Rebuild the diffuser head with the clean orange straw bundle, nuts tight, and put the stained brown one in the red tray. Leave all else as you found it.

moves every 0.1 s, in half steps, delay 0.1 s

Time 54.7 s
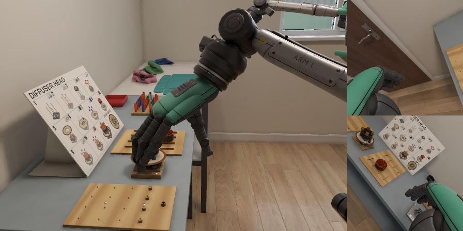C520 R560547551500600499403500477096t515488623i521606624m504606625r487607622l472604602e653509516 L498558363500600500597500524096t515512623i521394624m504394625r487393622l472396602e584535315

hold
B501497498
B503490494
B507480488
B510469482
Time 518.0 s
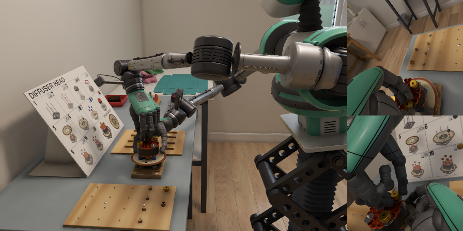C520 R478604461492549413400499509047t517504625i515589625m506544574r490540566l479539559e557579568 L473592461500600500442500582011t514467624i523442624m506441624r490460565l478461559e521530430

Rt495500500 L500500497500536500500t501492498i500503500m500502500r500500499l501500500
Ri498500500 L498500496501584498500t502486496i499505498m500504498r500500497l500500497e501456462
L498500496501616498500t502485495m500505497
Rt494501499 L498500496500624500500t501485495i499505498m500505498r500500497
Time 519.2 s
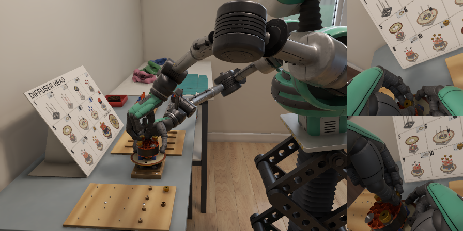C520 R478604461492549413400500509046t516505624i515589626m506544574r490540566l479539559e557579568 L473591460501600500600499504007t517465624i524443625m506443625r490460558l479460552e532513387

L497500497502600501500t497487496i499507498r499499499l500499499
Rt495499500i499499499 L495498496503588500500e518516463
L495498496503578500500
Ri499499499e501502498 L495498496502574501500t497489496m500506497r500499499l500499499e502550476
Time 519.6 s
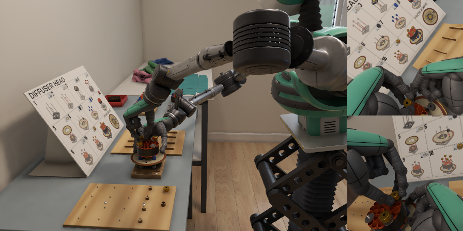C520 R478604461492549413400500509046t516505624i515589626m506544574r490540566l479539559e557579569 L473592460501600499580499440007t516464624i524442625m506442625r490459557l478459551e536517378

Rt496499500 L496500499502576501500e495582478
L494500498503580500500
L495500496501584498500
Rt496499500 L497500497501596498500
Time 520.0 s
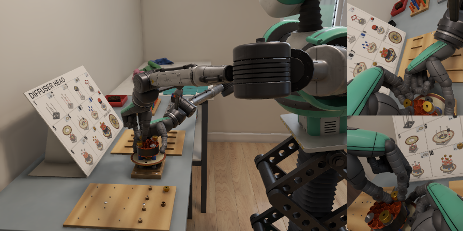C520 R478604461492549413400500509047t516505624i515589625m506544574r490540566l479539559e557579569 L473592460500600499536499407007t515465624i524443625m507442625r490458556l478458551e534531377

L496500499501608498500
Rt497498500 L497500500501618498500
L497500500501624498500e452518619
L497500500501626498500
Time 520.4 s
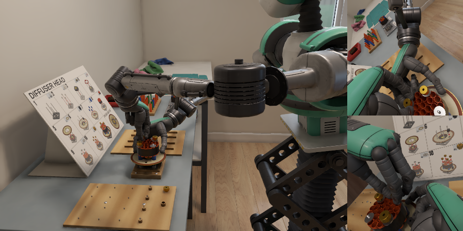C520 R478604461492549413400500509047t517505625i515589625m506544574r490540566l479539559e557579569 L473592460500600499461499408007t514464624i524443625m507441625r490458556l478458551e525538394

L499500502500624500500t499490497i498506498m499506498r500499500
Rt497499500 L500500503500588500500t500496499i499503499m500503499
Ri499499501 L500498503500536497500t500501500i500499500m501500500r500501500
Rt497499500 L498500499498472499500m501498500r500501500e502496473
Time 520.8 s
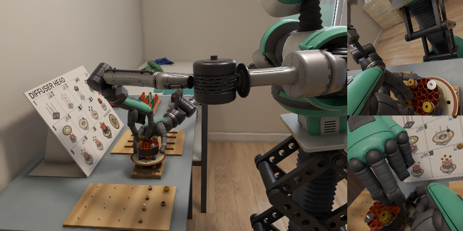C520 R478604461492549413400500509047t517504625i515589625m506544574r490540566l479539559e557579568 L473592461500600500410500456008t515465624i524443625m506442625r490458556l478458551e521539415

L500500497500422500500t499501500i500498500m500497500
Rt498499499 L500500497500390500500t499501500i500498500m500497500e527494366
L500500497500378500500t500504500i500496500m500496500
Ri499500499 L500498497502376501500i500496500m500497500l500500501
